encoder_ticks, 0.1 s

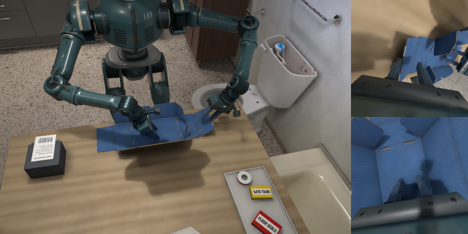R joints 66 24 -76 88 -98 67 -31, 478 19 18, 1 48 -88, 100 -1 1, 36. L joints 93 61 -111 92 -55 59 15, 468 252 44, -1 -54 -84, -1 -84 54, 40. Torso joints 354. Base. Camera 1167 -98 924, -63 19 -75, 24 97 4
2796,2317,1180,3052,931,2813,1698,36,3110,2745,783,3095,1420,2720,2217,40,354,0,0,2048

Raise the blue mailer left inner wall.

2785,2308,1168,3043,919,2800,1694,36,3123,2730,786,3108,1439,2715,2240,40,353,0,0,2048
